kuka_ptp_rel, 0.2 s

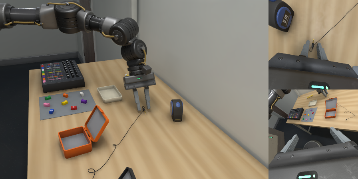R joints 83 48 -49 124 -66 22 -67, 450 -118 1078, 6 81 -58, 93 -26 -28, 110. L joints 91 31 -107 39 -58 24 -128, 734 391 821, 30 -25 -92, -80 -59 -10, 26. Torso joints 639. Camera 1036 -353 1276, -37 82 -43, 91 41 -1

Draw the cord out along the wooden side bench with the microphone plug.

; hold
